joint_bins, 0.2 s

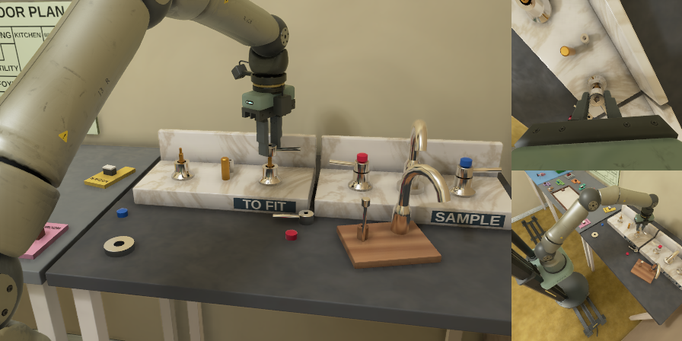R joints 12 47 -6 66 5 68 -78, 667 -171 117, 1 0 -100, 87 -50 0, 27. Torso joints 474. Base. Camera -247 -346 460, 90 20 -39, 21 -98 -3

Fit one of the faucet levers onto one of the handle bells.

128 128 128 128 128 128 128 0 128 128 128 128
